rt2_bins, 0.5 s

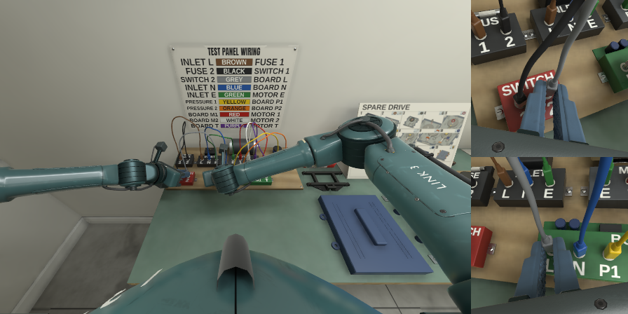R 505 67 63, 68 21 -70, 28 -96 -1, 10. L 506 193 63, 61 -35 -71, -50 -87 0, 10. Base. Head 0 43. Camera 111 0 518, 73 0 -68, 0 -100 0

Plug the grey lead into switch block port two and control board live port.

0 128 128 122 127 129 128 255 128 128 121 129 129 128 255 128 128 128 128 128
